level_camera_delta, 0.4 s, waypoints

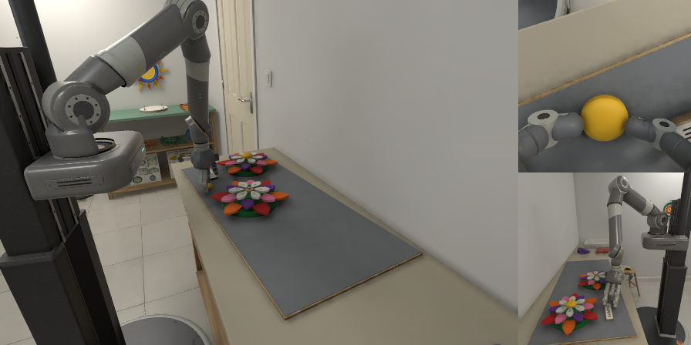R -242 542 1133, 0 100 8, -4 -8 100, 41, tips 0 -33 157, 30 118 162, 0 31 160, -30 115 165. Base. Camera 563, -1 39 92, 100 3 0

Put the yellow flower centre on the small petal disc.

R513459492500500500485t500503499i500492505m500495499r500494504 B500500500
